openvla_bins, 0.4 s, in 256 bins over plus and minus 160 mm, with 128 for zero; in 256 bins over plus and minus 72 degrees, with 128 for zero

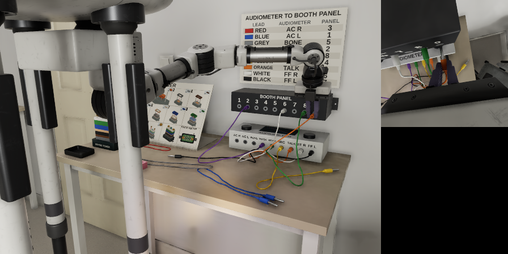R 438 -47 1117, 20 83 52, 85 12 -51, 12. Base. Camera 438, -1 -97 -26

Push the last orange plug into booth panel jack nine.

131 126 134 128 128 128 0 128 128 128
